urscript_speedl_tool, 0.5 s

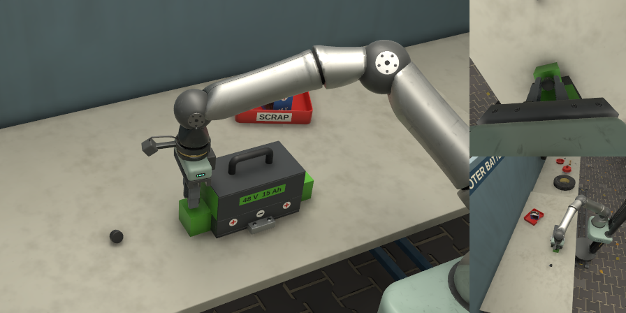R -28 994 1092, 0 100 0, -33 0 94, 24. Camera 1918, 4 63 78, 100 -6 0

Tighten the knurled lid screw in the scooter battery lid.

speedl(in_tool([-0.001, 0.007, 0.000, 0.00, 0.00, 1.30]), a=5)
rq_move(176)
